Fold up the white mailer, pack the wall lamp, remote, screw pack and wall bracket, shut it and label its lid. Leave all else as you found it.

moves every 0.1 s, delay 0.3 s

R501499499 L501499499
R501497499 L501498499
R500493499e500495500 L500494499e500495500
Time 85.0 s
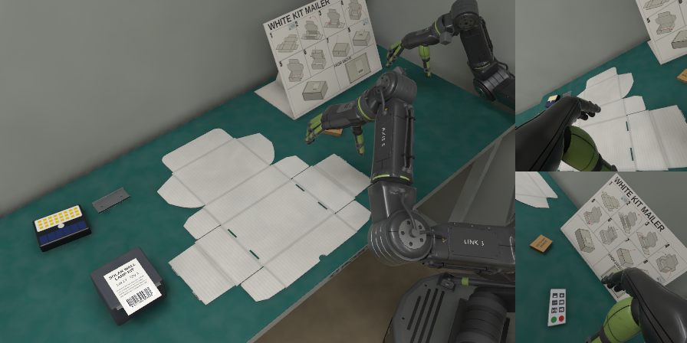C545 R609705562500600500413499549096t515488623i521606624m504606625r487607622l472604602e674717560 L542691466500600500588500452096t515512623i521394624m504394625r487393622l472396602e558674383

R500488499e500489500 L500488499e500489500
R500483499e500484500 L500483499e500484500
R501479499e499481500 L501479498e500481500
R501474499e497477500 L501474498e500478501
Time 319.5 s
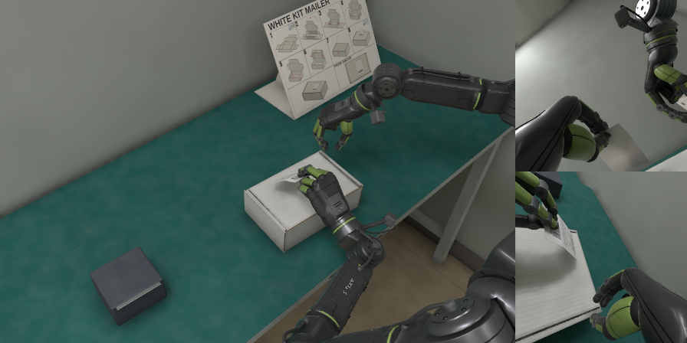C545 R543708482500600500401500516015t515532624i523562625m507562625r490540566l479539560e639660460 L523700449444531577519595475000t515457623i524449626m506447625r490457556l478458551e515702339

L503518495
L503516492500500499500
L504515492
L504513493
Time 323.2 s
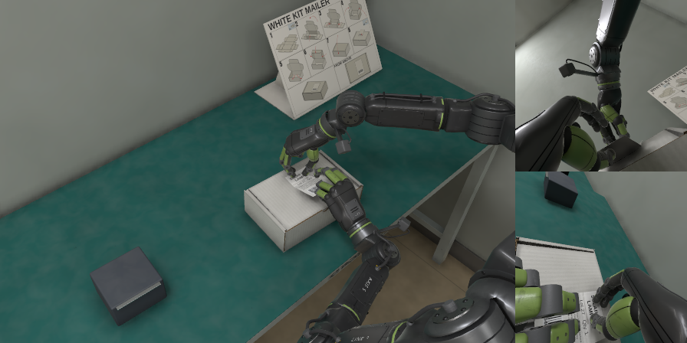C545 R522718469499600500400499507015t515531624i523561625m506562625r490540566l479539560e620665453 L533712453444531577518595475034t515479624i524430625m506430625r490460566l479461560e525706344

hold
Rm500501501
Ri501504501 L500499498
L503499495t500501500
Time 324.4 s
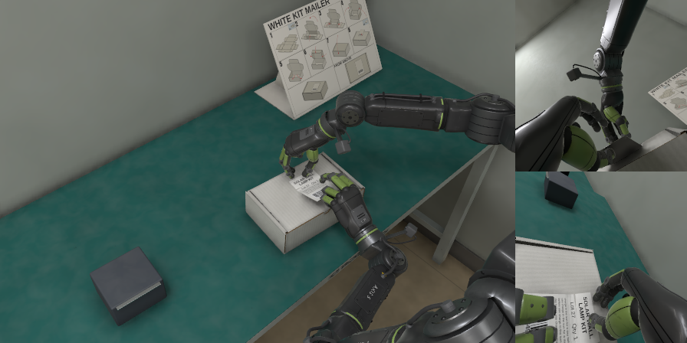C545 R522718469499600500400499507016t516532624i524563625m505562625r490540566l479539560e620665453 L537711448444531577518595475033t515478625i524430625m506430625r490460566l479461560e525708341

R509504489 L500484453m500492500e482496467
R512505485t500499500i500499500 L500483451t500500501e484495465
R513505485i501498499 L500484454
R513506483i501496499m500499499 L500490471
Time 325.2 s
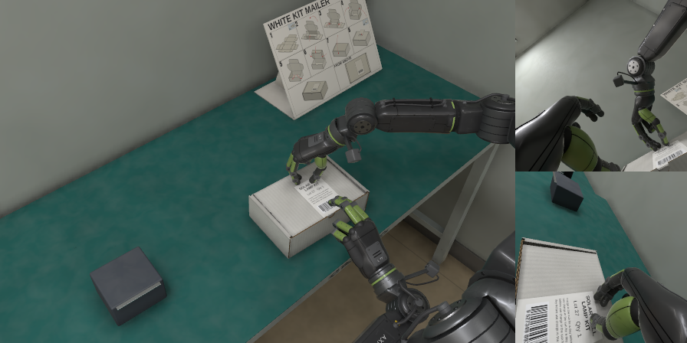C545 R526718463498600501400498508019t515532624i523567626m506564626r490540566l479539560e626666455 L538702417445531577518595475078t515500625i524407625m506407625r490460566l479461560e515706317

R513507482i500491498
R512507484
R511507487i500491498
R511507488i500491497e505500501
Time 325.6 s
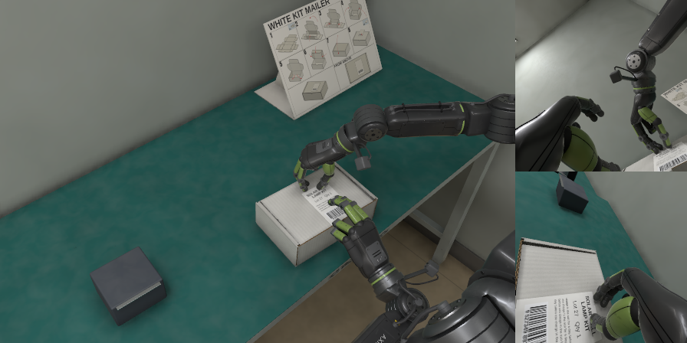C545 R530718457498600501400498508018t515532624i524566626m506562625r490540566l479539560e631667456 L537702417444531577518595475078t515500625i524407625m506407625r490460566l479461560e515706317

R511508488t501501500i500490497
R511508488
R510508488i499489497
R508508491t502501500
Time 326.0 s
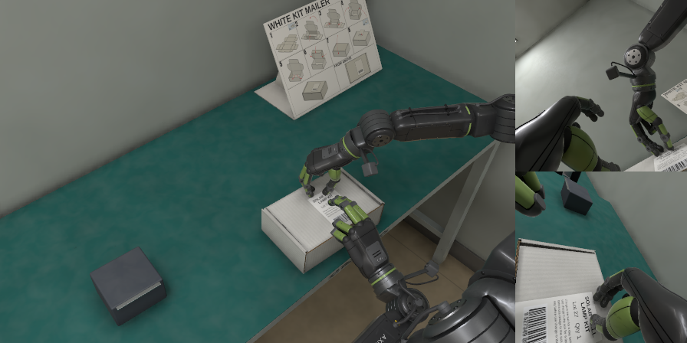C545 R533718452498600501400498508018t514531624i524565626m506562625r490540566l479539560e633667457 L537702417444531577518595475078t515500625i524407625m506407625r490460566l479461560e515706317

R507505495t502494500i499495497m500506500
R512488502t502488500i500501497m500510500
R519469510499500498500t502486500i500503498m500510500
R526462523500502500500t500493500i500509501
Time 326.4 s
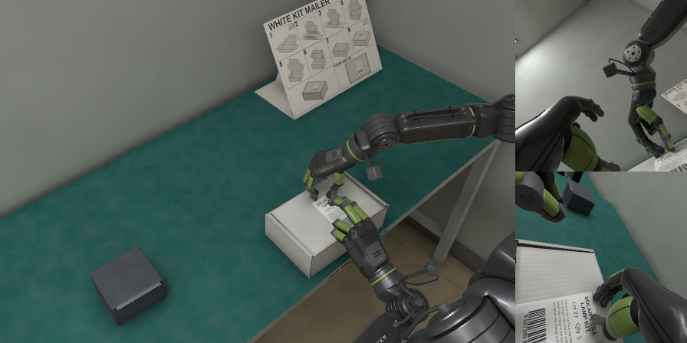C545 R535718450498600501400498508017t514531624i525564626m506562625r490540566l479539560e635667457 L537702417444531577518595475078t515500625i524407625m506407625r490460566l479461560e515706317

R533471531500503500500t499499500i499508502
R536477535499503500500
R536479536499503500500t499502500i500503501e533484503
R536479535500504499500
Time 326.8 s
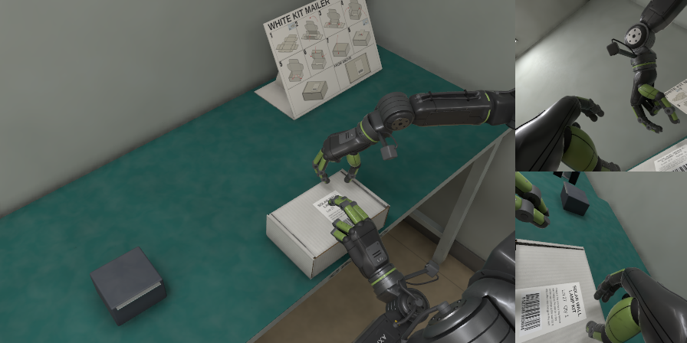C545 R544707457500600500400500510036t516519624i524568624m506573625r490540566l479539560e642662460 L537702416444531577518595475078t515500625i524407625m506407625r490460566l479461560e515706317

R533480533500504499500
R520487519500502500500
R507495506
hold
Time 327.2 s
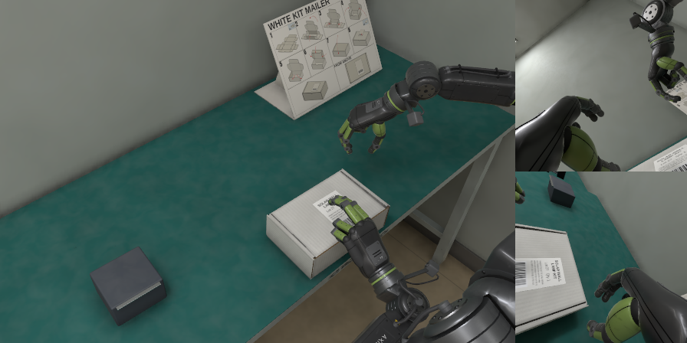C545 R558699470500600500401500514037t515521624i524572625m506573625r490540566l479539560e657656461 L538702417444531577518595475078t515500625i524407625m506407625r490460566l479461560e515706317

hold
hold
hold
R500499498 L501499499
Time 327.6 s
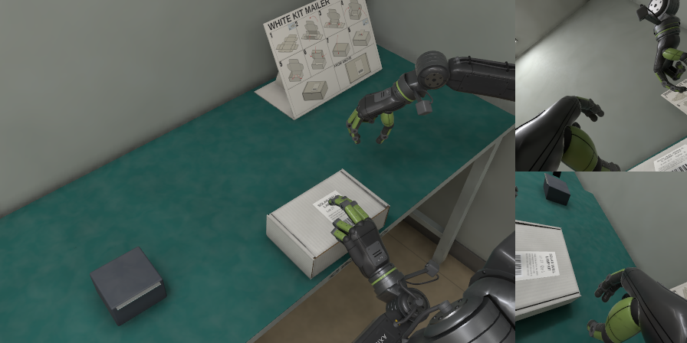C545 R564696476500600500401500516037t515521624i524572625m506573625r490540566l479539560e661654460 L538702417444531577518595475078t515500625i524407625m506407625r490460566l479461560e515706317

R499499498 L501500499
hold
hold
R500499498
hold
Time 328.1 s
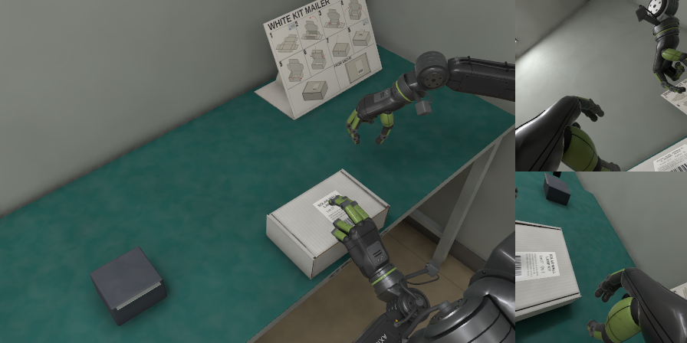C545 R563696476500600500401500516037t515521624i524572625m506573625r490540566l479539560e661654460 L538702417444531577518595475078t515500625i524407625m506407625r490460566l479461560e515706317

L509506493499499499500t500490500i500513500m500512500
L524519484498498499500
R497501498500498500500t500510500i500490500m500489500 L530529482498497498500t500490500i500512500m500512500
R492503496500494500500t500506499i500497499m500497499r500500499l500500499 L525532489498497498500t500491500i500512500m500512500e523513501
R487506494500491500500t500503500i500496500m500496500r499500500l500499500 L517532498497499498500t500491500i500512500m500512500
R485507494500490500500t500503500i500496500m500496500l500499500 L510530504497500498500t500491500i500512500m500512500
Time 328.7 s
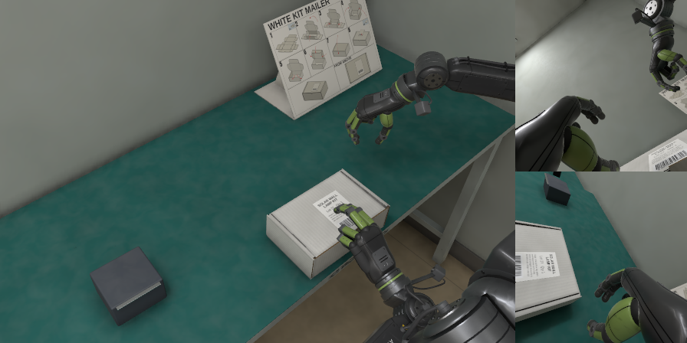C545 R563696475500600500401500516037t515521624i524572625m506573625r490540566l479539560e661654460 L541705415444532576519595474067t515495625i524414625m506413625r490460566l479461560e519709316

R485507493500491500500t500502500i500496500m500496500l501500500 L507529507497500498500t500490500i500505500m500505500
R486505493501491500500t500503500i500495500m500495500 L507529507498500498500i500501500
R486505494501490500500t500503499m500498499r501500500l500501500 L504525508498500498500t501490498i499506499m500506498r500500499l500500499
R486506494500490500500t501510497i499495498m500495498r501500498l500500498 L497516512t500496500i500502500m500502500r500500501l500501500
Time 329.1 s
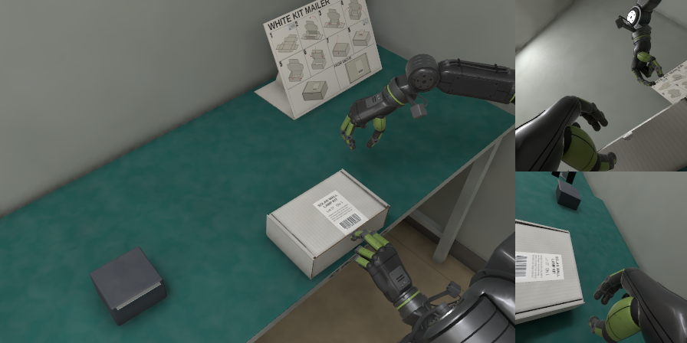C545 R558699474500600500400500504025t515527624i524567625m506567625r490540566l479539560e656656461 L551720412443537573522593471038t515483625i524431625m506430625r490460566l479461560e528713317

R486506494500491500500t500501500i499499500m500499500r501500500l500500499 L491508515499500499500t501490498i499505499m500505499r500500499l500500499
R486506494500491500500t500507499i499496499m500496499r500500498l500500499 L488504515t502481494i499508497m500508497r500500497l500500498
R486506493500491500500t499496502i500502501m500502501r500500501l500500501 L488501514t500501500i500498500m500499500r499500500l500500501e494497512
R486506493500491500500t500503500i500499500m500499500r499500500 L487500515m500495502r500500501l500500501
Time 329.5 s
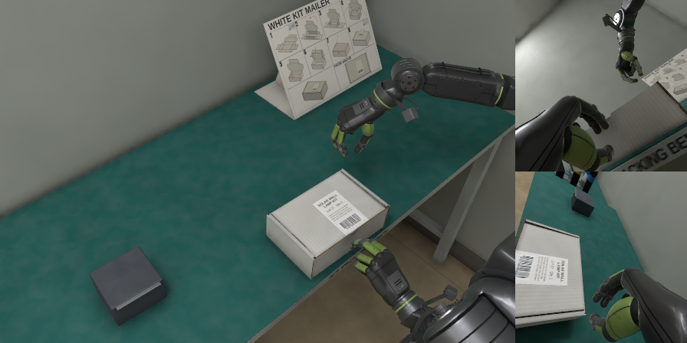C545 R552702472500600500401500490014t515532623i524561625m506561624r490540566l479539559e648658461 L552731416443540572524592468022t515473624i524436625m506435624r490460565l479461559e533715320

R486506494500491500500t500496501i501503501m500503501r500500501 L487500516i501491503m500492503r500500502
R486506494501490500500 L487500516i501494502m500494502
R486506493501490500500r500500501 L487499515i501495502
R486506493500491500500 L487499515m500499501
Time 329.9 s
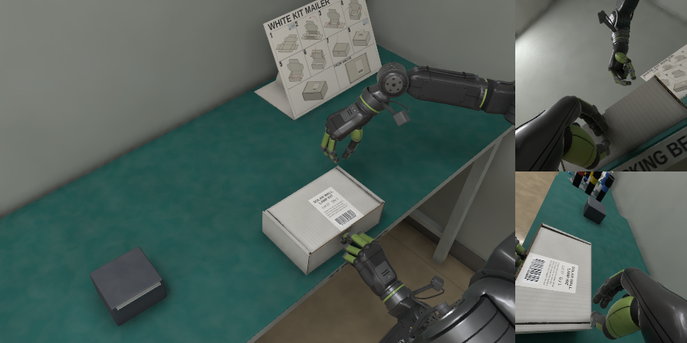C545 R546705469500600500403500476011t515534624i523560625m507560624r490540565l479539559e641660460 L547733423443541572525591468015t516468623i523437624m506437624r490460565l479461559e531714325

R489505495500493500500 L490500511
L495499505i500498500m500502499
Lm500502499
R501498499500500501500 Li500500499
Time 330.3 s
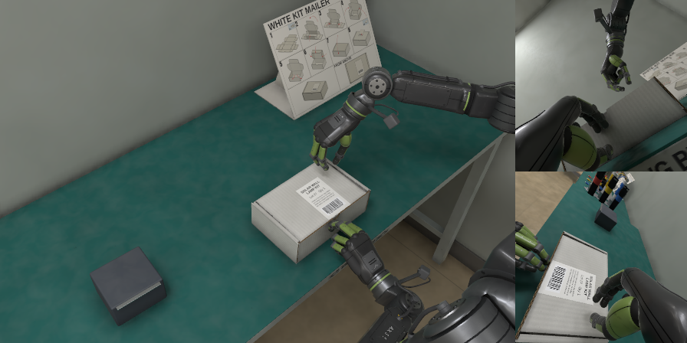C545 R540708467500600500408500462015t515532624i524562626m507562625r490540566l478539559e632662458 L541733430444541572525591468025t515472624i524432626m506432626r490460566l479461560e530713329

hold
Li500501499
R496504488500498500500 Li500502500
R489512469500495500500e492505496
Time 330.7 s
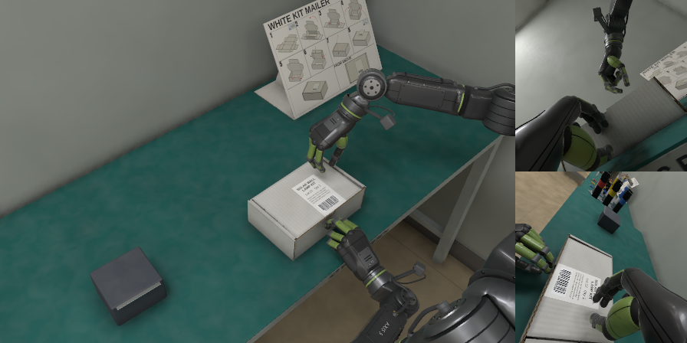C545 R538709467500600500409500459015t515532624i524562626m507562625r490540566l478539559e630663458 L540733432444541572525591468025t515473624i524432626m506434625r490460566l479461560e529713330

R484517464500495500500e486507494
R483516475501497500500
R486513490
R489507501500499500500
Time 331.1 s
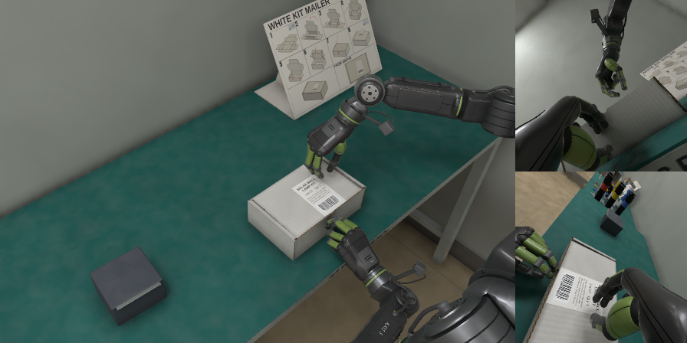C545 R536712461500600500410500456015t515532624i524562626m507562625r490540566l478539559e629664457 L540733432444541572525591468024t515473624i524433625m506434625r490460566l479461560e529713330

R491503507
R493500508
R494499508
R493499508
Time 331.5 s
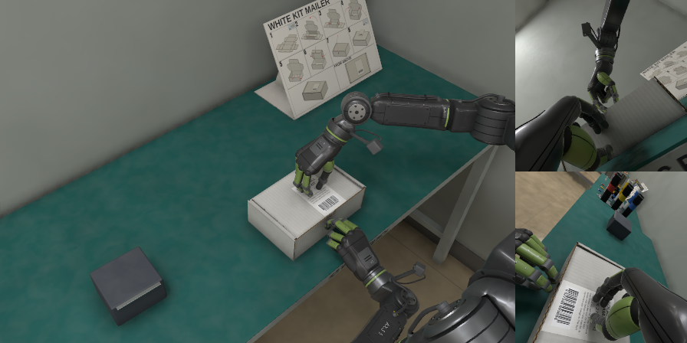C545 R530718455500600500412500453015t515532624i524562626m507562625r490540566l478539559e622666454 L540733432444541572525591468024t515473624i524434625m506434625r490460566l479461560e529713330

R494500506
hold
hold
hold
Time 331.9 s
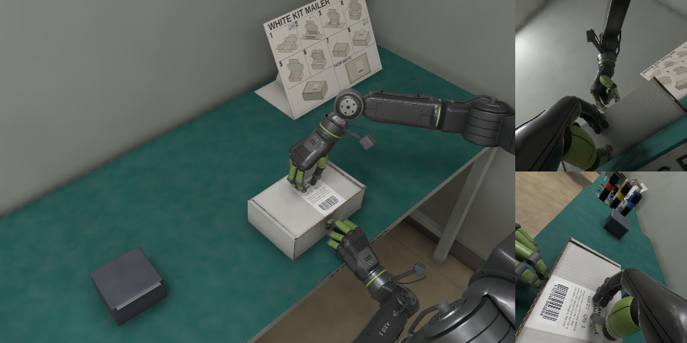C545 R526718459500600500412500453015t515532624i524562625m507562625r490540566l478539559e617666452 L540733432444541572525591468024t515473624i524434625m506434625r490460566l479461560e529713330

R501501499500501500500
R501503499i499501500
Ri499502500
R502503499
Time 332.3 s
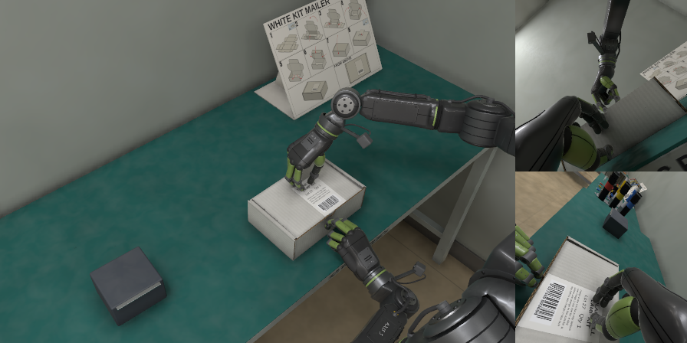C545 R525718460500600500412500453015t515532624i524561625m506562625r490540566l478539559e616665452 L540733432444541572525591468024t515473624i524434625m506434625r490460566l479461560e529713330

R506503495m500501501
R510503490t500499501i501502501
R513504487t500502500i501500500m500500501
R513504486t501507498i500497499m500498499r500500498l500500498
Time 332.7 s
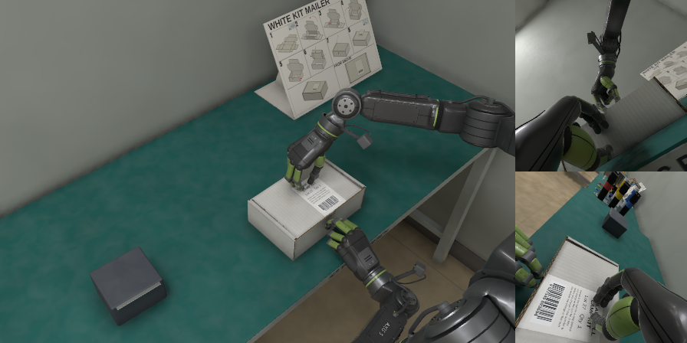C545 R525718460499600500411499453015t515532624i523562625m506562625r490540566l478539559e616666452 L540733432444541572525591468024t515473624i524434625m506434625r490460566l479461560e529713330

R513505486t501507498i500496499m500497499r500500497l501500497
R512505486t501503499i500498500
R512504487r500500497l501501497e512500504
R512504487t500497501i501503501m500501501r500500497
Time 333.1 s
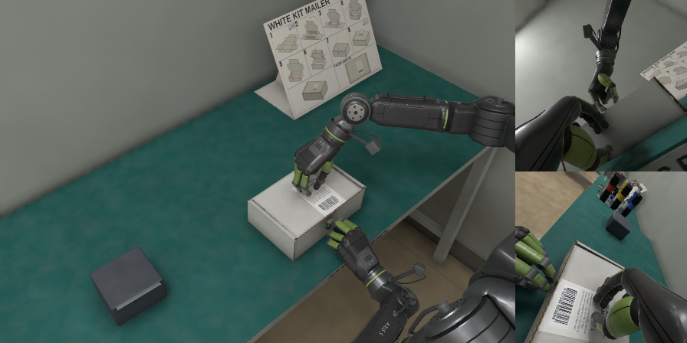C545 R530718455499600500411499454009t515536623i523560624m506560624r490540565l478539558e622667454 L540733432444541572525591468024t515473624i524434625m506434625r490460566l479461560e529713330

R511504488t500497501m500502501r500501498
R510504489t500496501
R509504491m500502501r500501501l500500501
R508504491m500502501
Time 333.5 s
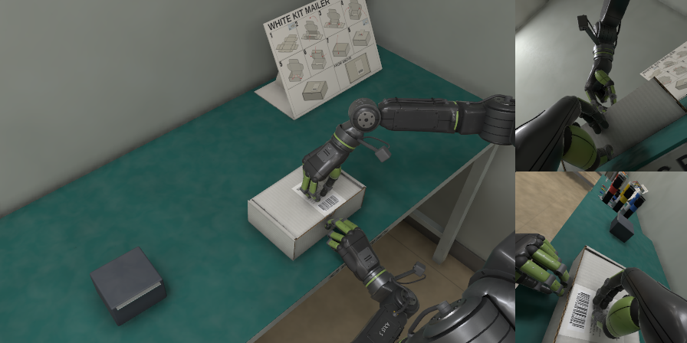C545 R534719450499600500411499454006t515538623i523558624m506559624r490540561l479540555e628667455 L540733432444541572525591468024t515473624i524434625m506434625r490460566l479461560e529713330

R508504491t501497501i500502501m500502501r500500502l500499502
R509505491i500502501
R509505491l500500502
R509505491r500500501l500500501
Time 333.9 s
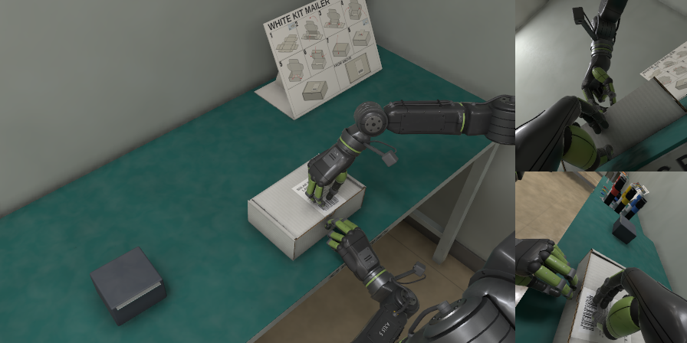C545 R537719447499600500411499454009t514536623i523559624m506560624r490541562l479540556e631668456 L540733432444541572525591468024t515473624i524434625m506434625r490460566l479461560e529713330

R506505493
R504505496
Rr500500501l500500501
R503502498t501498501i501502501m500502501 L502498497t500506500i500494500m500493500
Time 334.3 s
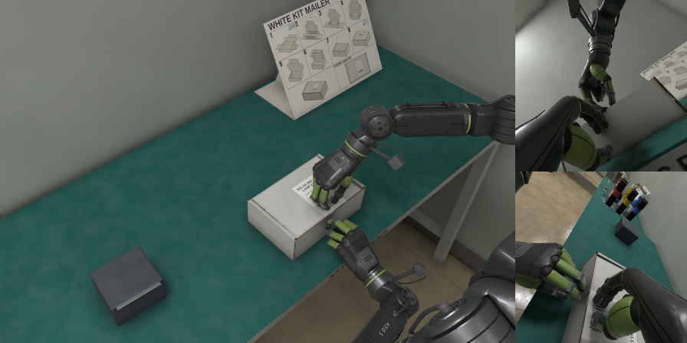C545 R539719444499600500411499454011t514534623i523560625m506560624r490541564l479539558e634668457 L540733432444541572525591468024t515473624i524434625m506434625r490460566l479461560e529713330

R506486504t501493501i501507501m500507501 L507488483501497500500t500518500i500482500m500482500
R509469511500502499500t501484501i501516501m500515501r500500501 L511478469501494501500t500518500i500482500m500482500
R511466518500505500500t500479500i500520500m500519500l501500501 L506475472501495501500e496500485
R515476522500506500500t500483500i500516500m500516500r500499501 L498477483501498501500
R515484523500506500500 L494478491t500502500
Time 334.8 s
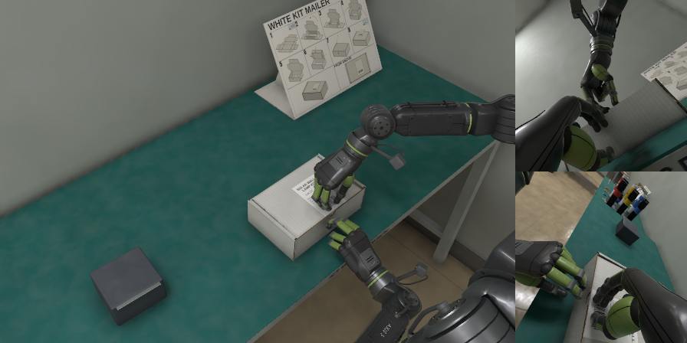C545 R541717445500600500411500454015t515532624i524562626m506563625r490541565l478539559e635667457 L541731429442541571526591469037t515479624i524427626m506427625r490460566l479461560e530713328

R513488521499506500500m500503500 L494479492501500501500
R513489519500505500500e514492503 L495480491502500502500
R514488520500505500500e513491503 L495480491
R513488519500506500500e512493502 L495479491501500501500
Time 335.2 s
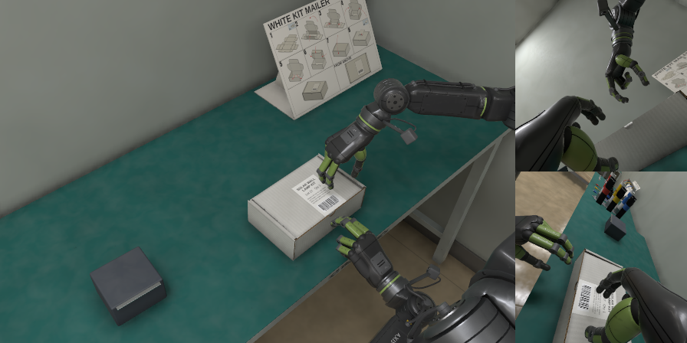C545 R547706454500600500408500461055t515512625i524582626m506582625r490540566l479539559e642662460 L541721420439540569526592470061t515491624i524415625m506415625r490460566l479461560e527712322

R513489519500506500500e511493502 L495479491502500501500
R513489520500505500500 L494480491
R513488520500505500500 L494480491501500501500
R514488519501506499500 L495479491501500502500
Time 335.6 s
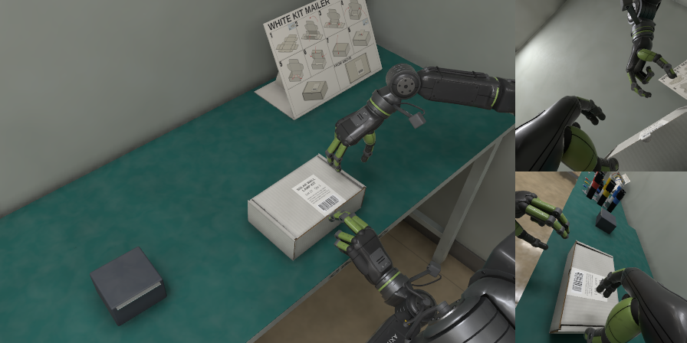C545 R552702463500600500405500469057t515511625i524583626m506583625r490540566l479539559e648659461 L539712417439537569525593472062t515492624i524415625m506415625r490460566l479461560e523711319

R513489517501506499500 L495481492
R508493510500503500500 L497488495
R502497503 L499495498501500500500
hold
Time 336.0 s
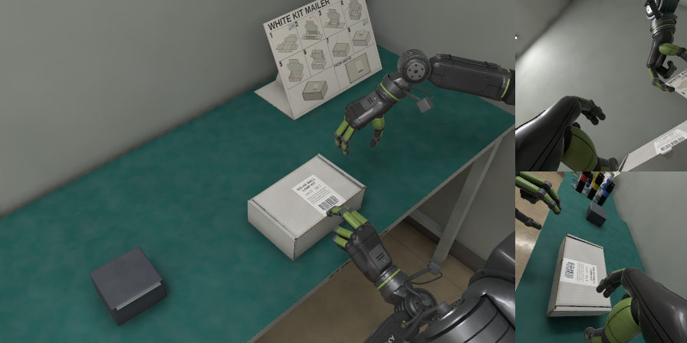C545 R557697471500600500403500476057t515511625i524583626m506583625r490540566l479539559e653656461 L537705414438536570523593473062t515492624i524415625m506415625r490460566l479461560e519709316

hold
hold
hold
hold
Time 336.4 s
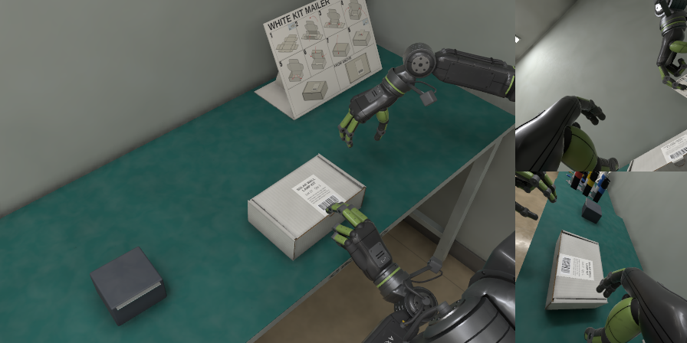C545 R560696475500600500402500480057t515511625i524583626m506583625r490540566l479539559e654655461 L536701413438534570523594474062t515492624i524415625m506415625r490460566l479461560e518708315

hold
hold
hold
hold
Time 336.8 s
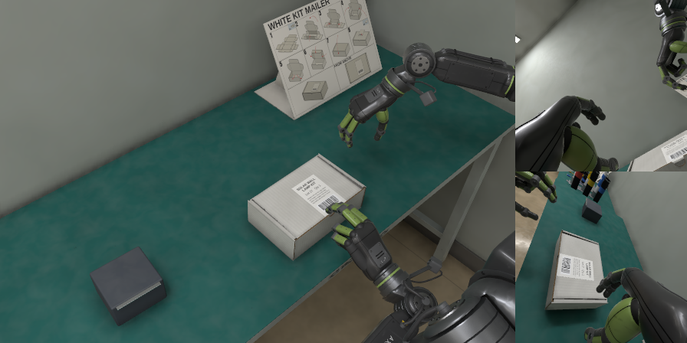C545 R560695475500600500402500479057t515511625i524583626m506583625r490540566l479539559e654655461 L536701413438534570523594474062t515492624i524415625m506415625r490460566l479461560e518708315

hold
hold
hold
hold
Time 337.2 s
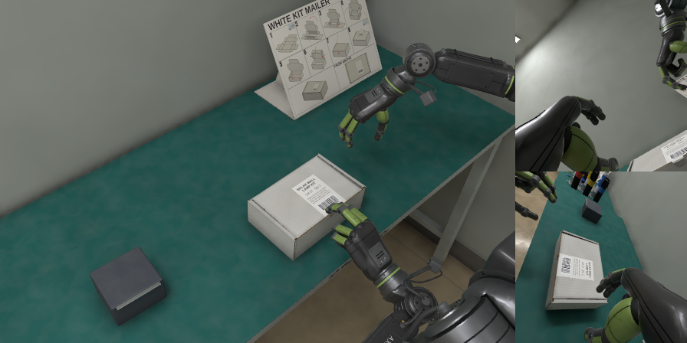C545 R560695475500600500402500479057t515511625i524583626m506583625r490540566l479539559e654655461 L536701413438534570523594474062t515492624i524415625m506415625r490460566l479461560e518708316

done
